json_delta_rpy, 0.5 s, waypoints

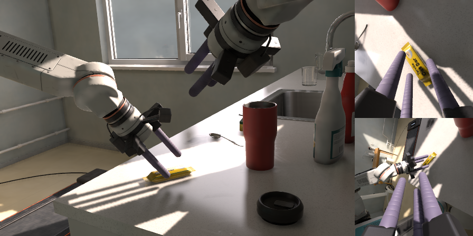R 651 -344 253, 34 73 -59, 82 -54 -19, 35. L 747 -194 37, 48 -33 -81, -82 -49 -29, 54. Camera 117 -642 350, 81 53 -26, 53 -85 -6

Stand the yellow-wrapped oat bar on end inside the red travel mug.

{"right": {"position": {"x": -0.6, "y": 0.1, "z": 0.4}}, "left": {"position": {"x": 5.2, "y": -3.5, "z": -16.8}, "rotation": {"roll": 0.0, "pitch": -0.1, "yaw": 0.0}}}
